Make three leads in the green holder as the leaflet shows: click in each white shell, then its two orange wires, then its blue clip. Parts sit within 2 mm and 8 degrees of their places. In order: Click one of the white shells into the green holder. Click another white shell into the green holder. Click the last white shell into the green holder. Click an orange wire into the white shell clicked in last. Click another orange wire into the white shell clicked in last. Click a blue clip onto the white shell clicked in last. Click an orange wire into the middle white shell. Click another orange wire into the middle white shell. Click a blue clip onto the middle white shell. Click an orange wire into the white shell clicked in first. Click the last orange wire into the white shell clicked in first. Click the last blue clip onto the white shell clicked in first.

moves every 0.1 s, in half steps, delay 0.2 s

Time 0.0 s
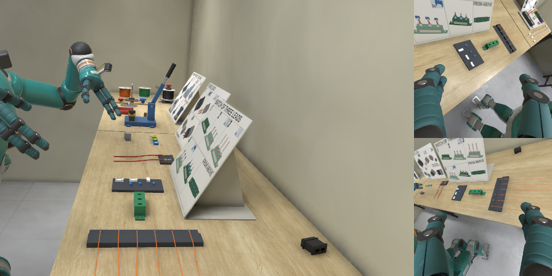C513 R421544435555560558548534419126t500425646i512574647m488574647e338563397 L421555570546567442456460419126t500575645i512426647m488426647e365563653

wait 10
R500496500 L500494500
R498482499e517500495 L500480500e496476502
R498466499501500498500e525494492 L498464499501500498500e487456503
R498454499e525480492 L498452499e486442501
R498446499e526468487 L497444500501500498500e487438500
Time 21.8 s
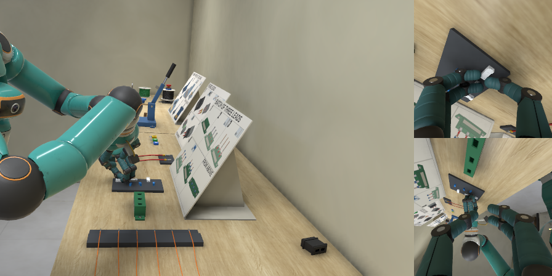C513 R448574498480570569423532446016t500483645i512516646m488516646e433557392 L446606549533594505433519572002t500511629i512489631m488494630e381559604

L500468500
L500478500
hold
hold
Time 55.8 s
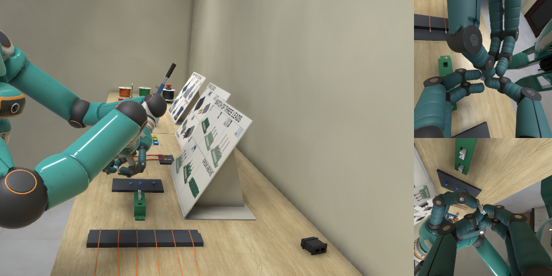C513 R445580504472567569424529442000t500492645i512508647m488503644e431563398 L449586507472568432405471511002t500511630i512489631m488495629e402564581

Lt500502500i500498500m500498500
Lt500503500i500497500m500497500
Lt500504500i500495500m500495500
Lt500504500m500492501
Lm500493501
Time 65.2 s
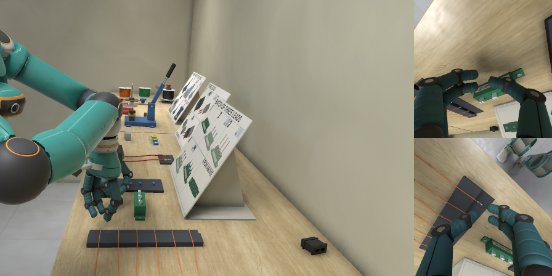C513 R447597464499600503420498560016t500483645i512516646m488516646e436549389 L450601503526596486548500588015t500517630i512485630m488485631e409555581

R500500500500500500500
hold
R502502501t500503500i500497500m500497500
R505508504t500503499i500498499m500498499
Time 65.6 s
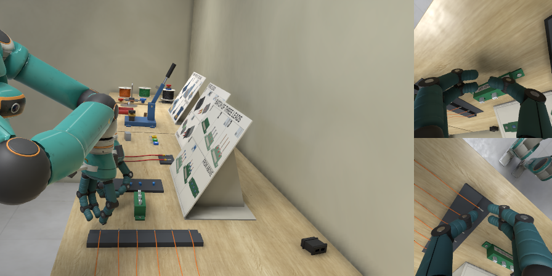C513 R446597462500600500421500561016t500483645i512516646m488516646e435549389 L450601503526596486548500588015t500517630i512485630m488485631e409555581

R507514508t500502500i500498500m500498500
R510520510t500502500i500498500m500499500
R508524512t500500501i500499501
R505524507t500503500i500498500m500499500
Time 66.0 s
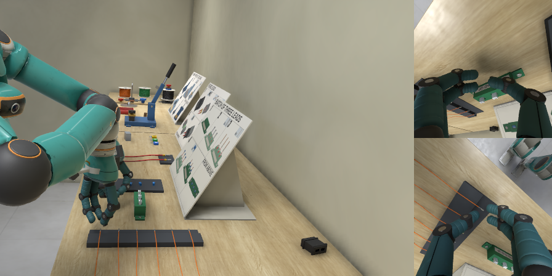C513 R447599463500600500421500561012t500485645i512514646m488514646e436550390 L450601503526596486548500588015t500517630i512485630m488485631e409555581

R503518503t500499500i500501500
R500512500i500501500
R500510500i500501500
R500506500
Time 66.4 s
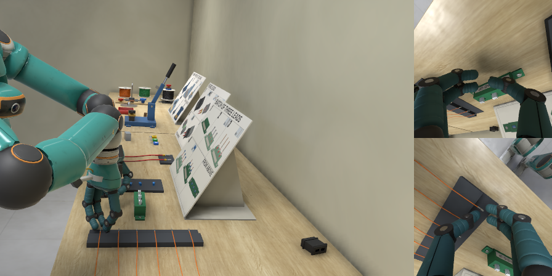C513 R448604465500600500421500561010t500486645i512513647m488513646e435552391 L450601503526596486548500588015t500517630i512485630m488485631e409555581

hold
hold
Rt500505500i500495500m500496501 L497496503494496498500t500502500i500497500m500497500
L497490507487490497500
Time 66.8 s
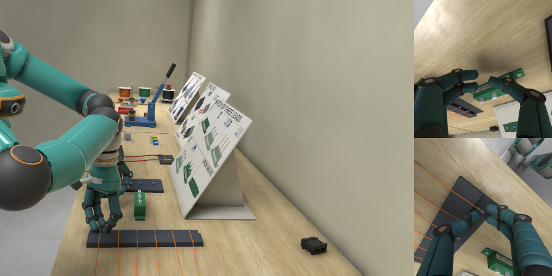C513 R448605465500600500421500561011t500485645i512514647m488513646e435553391 L450601503526596486548500588015t500517630i512485630m488485631e409555581

Rt500505500i500495500m500496500 L493482512475482495500
Rt500505500i500495500m500494500 L490474515465474492500
Rt500505500i500495500m500494500 L490464512457470493500
Rt500501500i500499500m500499500 L491458505453470495500
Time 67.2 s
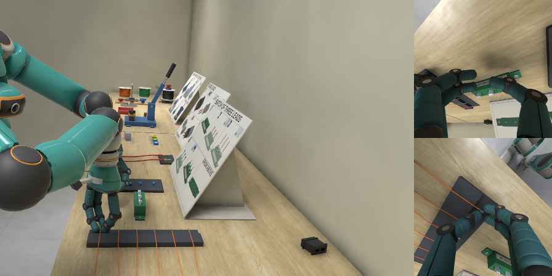C513 R448605465500600500421500561002t500490645i512509647m488510647e435553391 L449598505530592476539511591019t500518630i512482630m488483631e405556585

R500494500t500505498i500496498m500496498 L493454497451470497500
R500488500502500501500t500507496i500494497m500495497 L495452491452470499500
R500476503502504501500t500508496i500493497m500494497 L496450486450472501500
R504464508503510503500 L494450485449476503500
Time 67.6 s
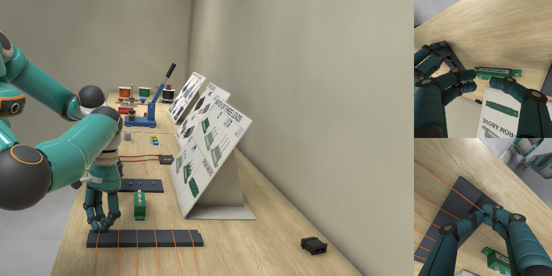C513 R448604465500600500421500561000t500493645i512507647m488506646e435553391 L448589505540580456521538590019t500519630i512482631m488482631e392562595

R509454520509524508500 L494450485448478504500
R512452533516540515500 L497454485445480507500
R517452542519552521500 L502464481446482510500e444550480
R521450548521558525500 L506476477446484510500
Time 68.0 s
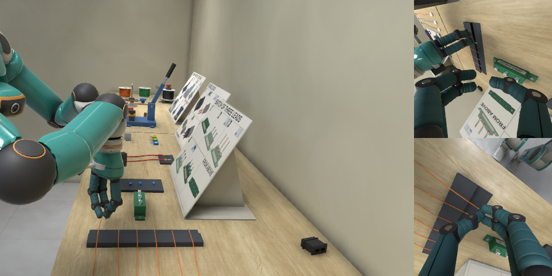C513 R449596468496600505430493571000t500495644i512505646m488504645e437551392 L447576501550558436503573568019t500519630i512482631m488482631e380569596

R521454550520562526500 L513494474448488510500
R519460549517560529500 L516506474454492509500
R519466549516558534500 L514508480465494508500
R519472546514558537500 L507506488478496505500
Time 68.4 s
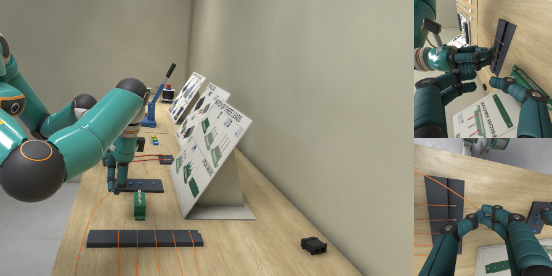C513 R453585479484596524470472591000t500495644i512505646m488504645e438552397 L449572496554534423490593535019t500519630i512482631m488482631e369579590

R519476546511554537500 L502504494
R516478544509548536500 L500502497
R512482533509536528500t500505498
R508490519505522517500
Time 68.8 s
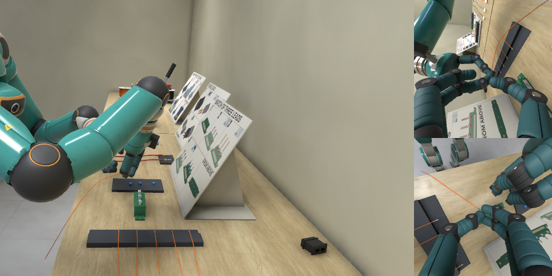C513 R456580488473588539512463592000t500495644i512505646m488503645e439554403 L450573494555525420487597521019t500519630i512482631m488482631e365583586

R504496508502510507500
hold
hold
R501500498500500500500
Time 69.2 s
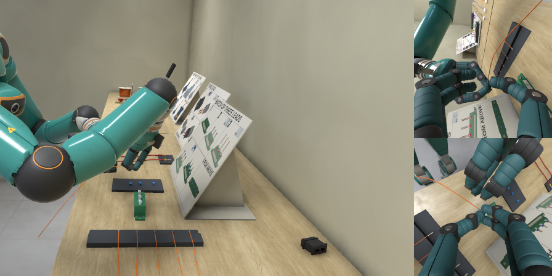C513 R458577494469583547535464586000t500495644i512505646m488503645e440555407 L450572493555525420487597521019t500519630i512482631m488482631e365583586

hold
R500500500
hold
hold
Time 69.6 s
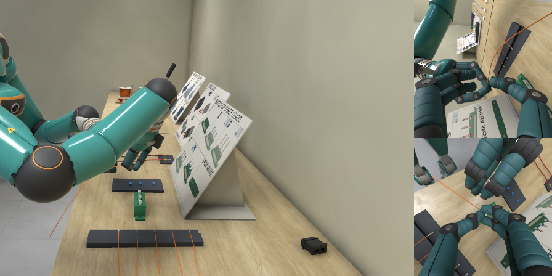C513 R458577494469582547535464586000t500495644i512505646m488503645e439555406 L450572493555525420487597521019t500519630i512482631m488482631e365583586

hold
hold
hold
hold
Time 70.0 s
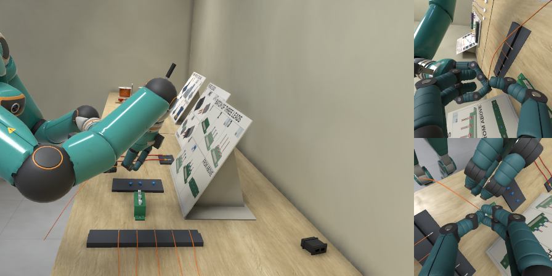C513 R458577494469582547535463586000t500495644i512505646m488503645e439555406 L450572493555525420487597521019t500519630i512482631m488482631e365583586

hold
hold
hold
hold
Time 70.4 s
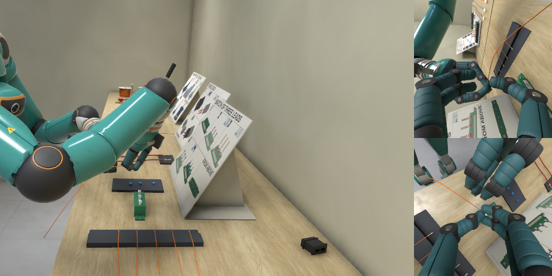C513 R458577494469582547535463586000t500495644i512505646m488503645e440555406 L450572493555525420487597521019t500519630i512482631m488482631e365583586

hold
hold
hold
hold
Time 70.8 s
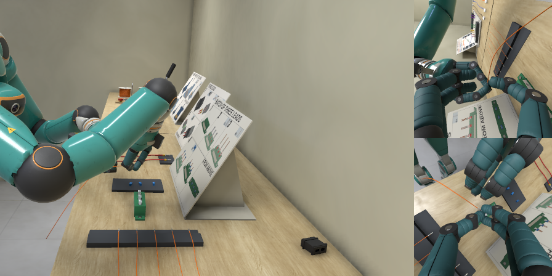C513 R458577494469582547535463586000t500495644i512505646m488503645e440555406 L450572493555525420487597521019t500519630i512482631m488482631e365583586

hold
hold
hold
Ri500493497
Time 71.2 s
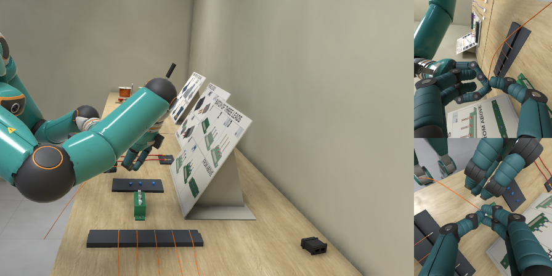C513 R458577494469582547535463586000t500495644i512505646m488503645e439555406 L450572493555525420487597521019t500519630i512482631m488482631e365583586

hold
hold
hold
hold
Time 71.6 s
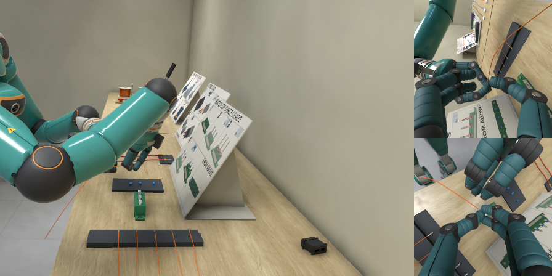C513 R458577494469582547535463586000t500495644i512505646m488503645e439555406 L450572493555525420487597521019t500519630i512482631m488482631e365583586

hold
L501506498501500496500t500498500m500501500
L503510497503502493500t500496498i500502499m500502499
L504512495505502491500t500496500i500503500m500504500
L505512494508502491500t500499500i500501500m500501500
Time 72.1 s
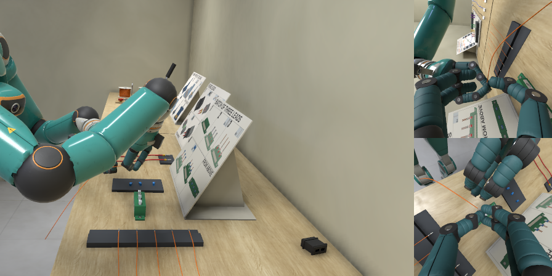C513 R458577494469582547535463586000t500495644i512505646m488503645e439555406 L450573493555525420488597522019t500518630i512482631m488482631e365583586

L508510491t500498499i500502499m500502499
L509506489501500498500t500501500i500500501m500501500
L506504489t500499499i500502499m500502499
L503502493t500500501i500502501m500501501
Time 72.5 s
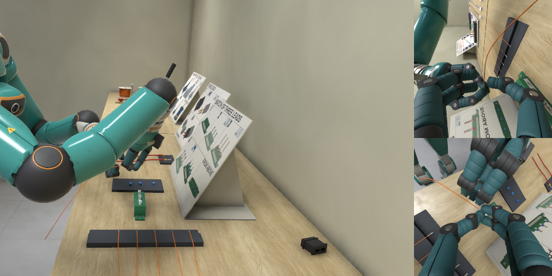C513 R458577494469582547535464586000t500495644i512505646m488503645e440555406 L451575492555525420494596526014t500515629i512484630m488485630e366583586

Lt500499500i500501500m500501500
L501500498t500500501i500502501
Li500501500
hold
Lt500496500i500504500m500504500
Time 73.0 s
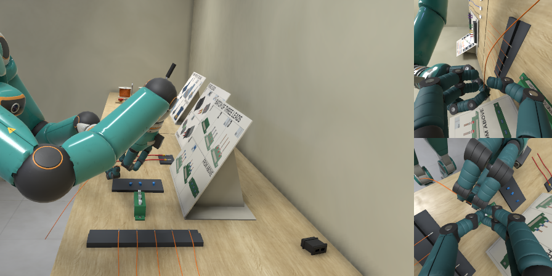C513 R458577494469582547535463586000t500495644i512505646m488503645e440555406 L452576490555524420494597525011t500515629i512486631m488486630e367584584

Lt500495500i500505500m500505500
Li500505500
Lt500496500i500505500m500505500
Lt500496500i500505500m500505500
Lt500496500i500505500
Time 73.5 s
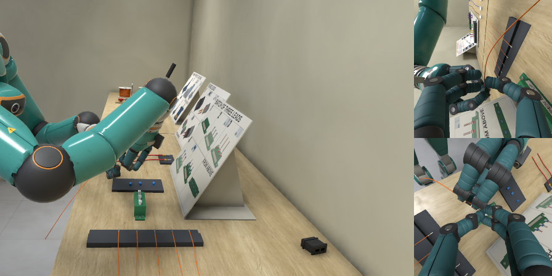C513 R458577494469582547535463586000t500495644i512505646m488503645e439555406 L453576490555525420494597525003t500511630i512490631m488490630e367584584

Lt500500499i500501500m500501500
Lt500498498i500503498m500502499
Lt500497498m500503499
hold
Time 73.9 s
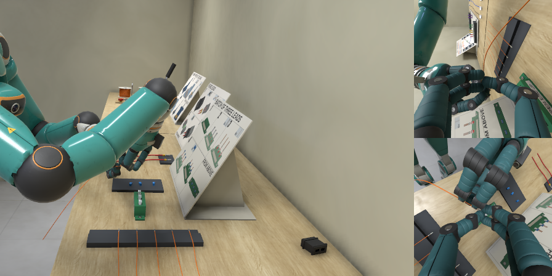C513 R458577494469582547535463586000t500495644i512505646m488503645e439555406 L452576490555525420494597525000t500507630i512494631m488495630e367584584

Li500503499
Lt500496498i500504498m500503498
Lt500496497
L500500503t500495497m500504498
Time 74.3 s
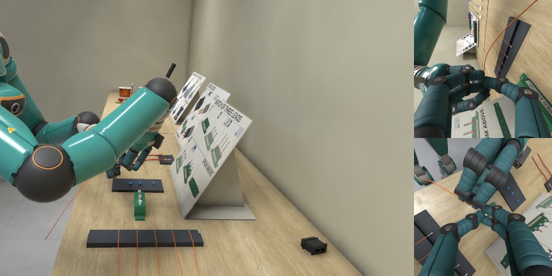C513 R458577494469582547535463586000t500495644i512505646m488503645e440555406 L452576490555525420494597525000t500507629i512495631m488495631e367584584

L499500504
hold
hold
Rt500504499i500495498m500497499
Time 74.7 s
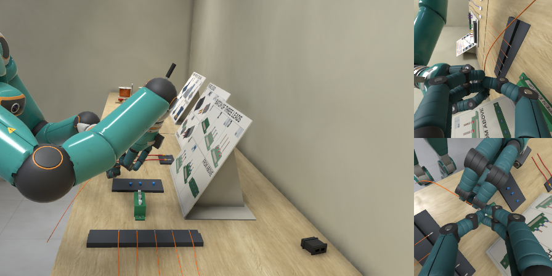C513 R458577494469582547535463586000t500495644i512505646m488503645e440555406 L452576491555525420494597525000t500507629i512495631m488495631e367584585

Rt500501500i500497499m500499500
Rm500500501
Rt500501500i500498499m500499500
Rt500500499i500500499m500499499
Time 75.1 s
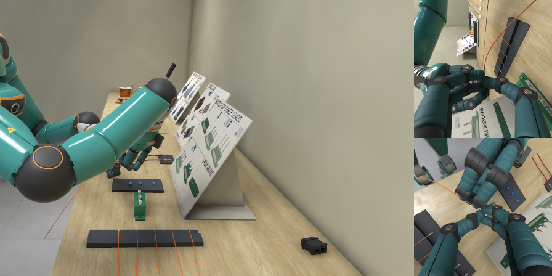C513 R458577494469582547535463586000t500495645i512505646m488504645e440555406 L452576491555525420494597525000t500507630i512495631m488495631e367584585

Rt500499500i500501500m500501499
Rt500497499i500502499m500503499
Rt500496500i500503500m500504500
Rt500493500i500506500m500506501
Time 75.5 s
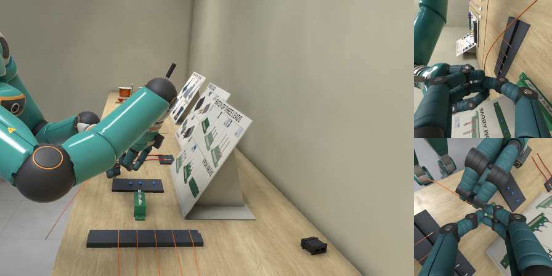C513 R458577494469582547535463586000t500494645i512507646m488504646e439555406 L452576491555525420494597525000t500507630i512495631m488495631e367584585

Rt500494501i500506500m500506501
Rm500505501
hold
hold
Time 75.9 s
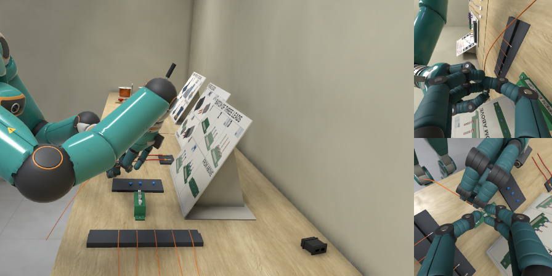C513 R458577494469582547535464586006t500488645i512512646m488510646e439555406 L452576491555524420494597525000t500507630i512495631m488495631e367584585

R501498498t500499500m500501500
R504496498m500501500
R510490498
R515484494500498497500
R519484480500490487500
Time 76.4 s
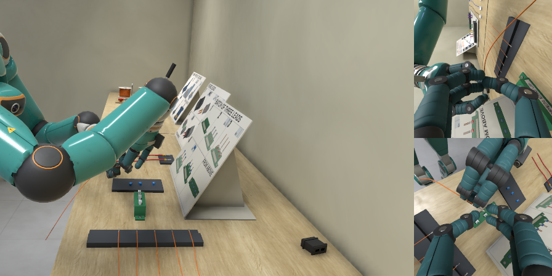C513 R458577494469582547535463586010t500486645i512514646m488513646e440555406 L452576491555525420494597525000t500507629i512495631m488495631e367584585

R520486460500480477500
R511496445501472467500 L503500500496498505500
R499514438497464459500 L507502501489496514500
R479536440495458455500 L517508504475492528500
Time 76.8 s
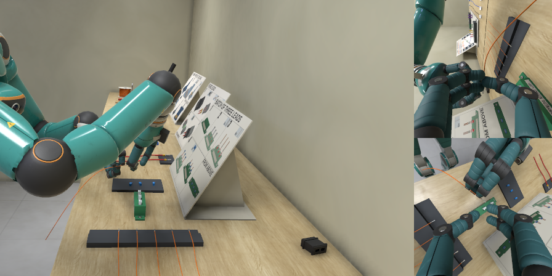C513 R462573489473585545525461589011t500486645i512514646m488513646e441552404 L452576491555524420494597525000t500507630i512495631m488495631e367584585

R460554444494456457500 L529512505462488544500
R455564461491454457500 L535514508454486553500
R463564483490454458500 L538514507451486558500
R475560505486454460500 L535516508448486561500e499520460
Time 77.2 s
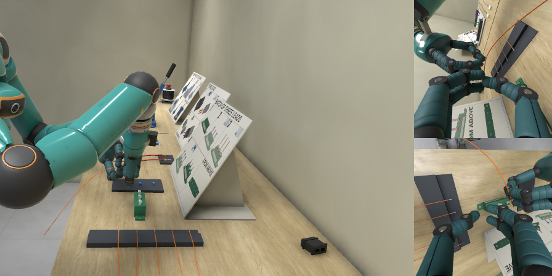C513 R459581476489592538485460590011t500486645i512514646m488513646e434553390 L456577492555521419473596507000t500507629i512495631m488495631e367586582

R487556523485454462500 L529518505448488561500
R492550535483456463500 L520522504449490559500
R494546536482458468500 L510524503449490559500
R497536529485466475500 L504526501451492561500
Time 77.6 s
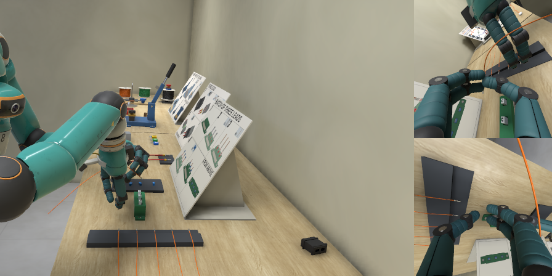C513 R453592475504595530449476582011t500485645i512514646m488513646e431556388 L463580493555515418440575474000t500507629i512495631m488495631e367590574

R498524519490478484500 L500526500452494559500
R500512510495490491500 L498522499459496547500
L498516499474498533500
L500510500486498517500
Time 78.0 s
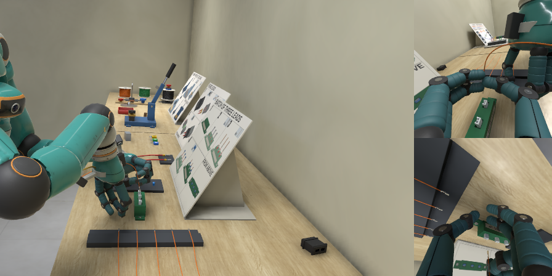C513 R453601481517596523424498566011t500485645i512514646m488513646e434558395 L465585494555508417418527449000t500507629i512495631m488495631e364593568

L500502500495500506500
L500500500
hold
hold
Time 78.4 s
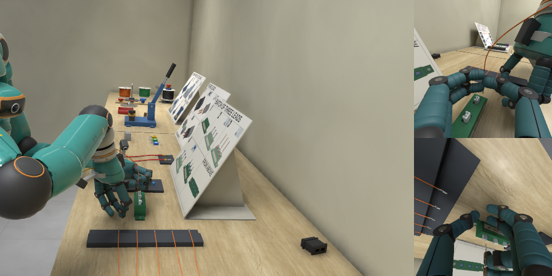C513 R453602482519596522423501564011t500485645i512514646m488513646e434558395 L465588494555505416416499445000t500507629i512495631m488495631e362594566

hold
L507504503500498500500
L512508507502498501500
L509510508
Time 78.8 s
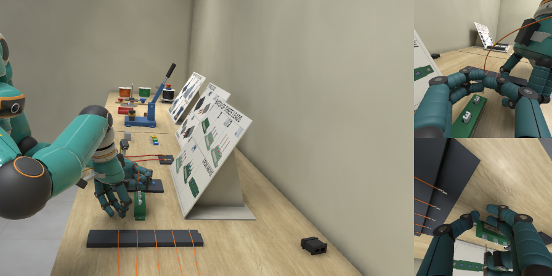C513 R453602482519596522423501564011t500485645i512514646m488513646e434558395 L465588494554505416416500446000t500507629i512495631m488495631e363594566

L506510505503498500500
L503506503
hold
hold
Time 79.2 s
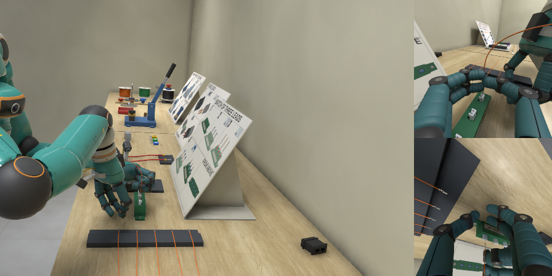C513 R453602482519596522423501564011t500485645i512514646m488513646e434558395 L467590495556506417417500444000t500507629i512495631m488495631e364593566

hold
L500502500
L500504500
L500504500503502500500
L500506500
L500508500
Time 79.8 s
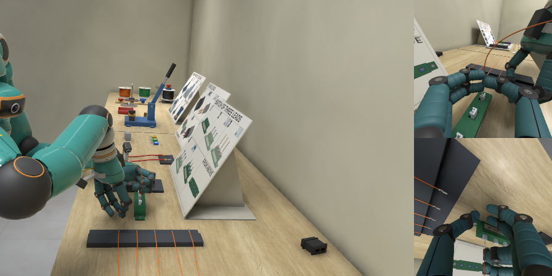C513 R453602482519596522423501564011t500485645i512514646m488513646e434558395 L467590495556506417417500444000t500507629i512495631m488495631e364593566

L500508500
L501506498
L500504497
hold
